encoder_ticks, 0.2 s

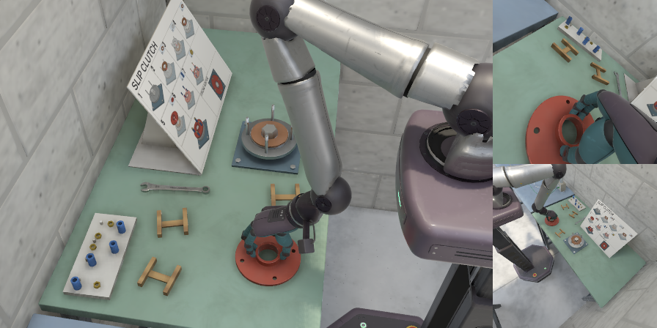R joints 20 82 15 125 4 -62 -21, 374 10 883, -1 0 -100, 100 -8 -1, 48, tips 15 15 124, 24 77 125, 6 77 125, -10 40 59, -21 40 54. Torso joints 928. Base. Camera 308 679 1875, 11 -68 -73, -99 -16 0
2279,2977,2213,3473,2091,1341,1808,48,15,15,124,24,77,125,6,77,125,-10,40,59,-21,40,54,928,0,0,2048

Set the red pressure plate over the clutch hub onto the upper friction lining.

2280,2970,2214,3478,2093,1343,1808,33,18,46,117,23,62,122,5,61,121,-10,41,57,-21,41,53,928,0,0,2048
